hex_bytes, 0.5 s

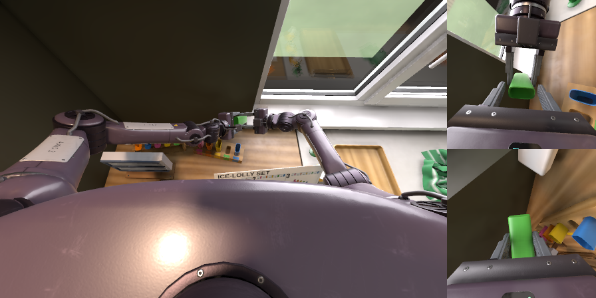R 90 668 444, -83 45 34, 7 69 -72, 45. L 65 649 424, 55 58 60, 8 68 -73, 67. Base. Head 0 66. Camera 849, 0 92 40, 100 0 0

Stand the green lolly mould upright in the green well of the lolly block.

7FA801800800800800AD77FA80282880A8187F8A3A800800800800800
